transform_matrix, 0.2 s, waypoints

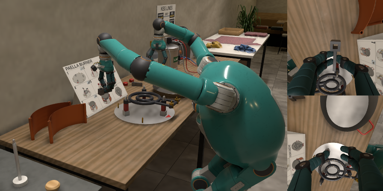R 383 -357 236, -1 -1 -100, -99 12 1, 27, tips 0 -23 145, 12 21 146, -12 21 146. L 601 41 200, 1 -1 -100, 79 -62 1, 1, tips 0 9 144, 12 -9 146, -12 -9 146. Base. Camera 259 1326 650, 12 -93 -34, -99 -13 1
right matrix: -0.124 -0.992 -0.006 0.383 -0.992 0.124 -0.007 -0.357 0.008 0.005 -1.000 0.236; gripper: 0.027; thumb: 0.000 -0.023 0.145; index: 0.012 0.021 0.146; middle: -0.012 0.021 0.146
left matrix: 0.617 0.787 0.005 0.601 0.787 -0.617 -0.010 0.041 -0.005 0.010 -1.000 0.200; gripper: 0.001; thumb: 0.000 0.009 0.144; index: 0.012 -0.009 0.146; middle: -0.012 -0.009 0.146
base: 0.000 0.000 0.000

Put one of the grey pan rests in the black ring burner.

right matrix: -0.124 -0.992 -0.006 0.383 -0.992 0.124 -0.006 -0.357 0.007 0.005 -1.000 0.236
left matrix: 0.617 0.787 0.005 0.602 0.787 -0.617 -0.009 0.041 -0.004 0.009 -1.000 0.200; gripper: 0.000; thumb: 0.000 -0.019 0.127; index: 0.012 0.014 0.134; middle: -0.012 0.014 0.134
base: -0.007 -0.032 0.035
